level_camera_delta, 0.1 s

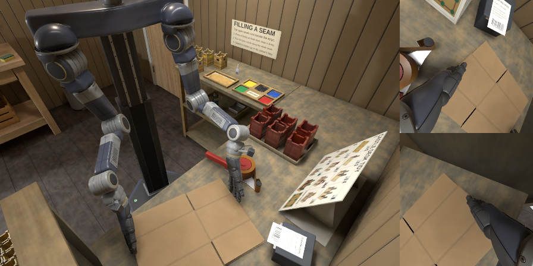R -209 787 367, 76 63 16, -42 66 -63, 28, tips 55 104 74, 26 141 101, 5 154 102, -17 145 98, -40 123 85. L 60 770 501, -70 43 -58, -59 -80 12, 29, tips 55 -104 75, 27 -141 100, 5 -155 101, -17 -146 96, -40 -121 87. Base. Camera 862, -2 67 74, 100 3 0

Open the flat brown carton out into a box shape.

R492499506500502499499t500500500i501503496m500498502r500500499l500501499 L500501502500503501499t500500500i500497496m500503504r499502501l500498498 B500500500
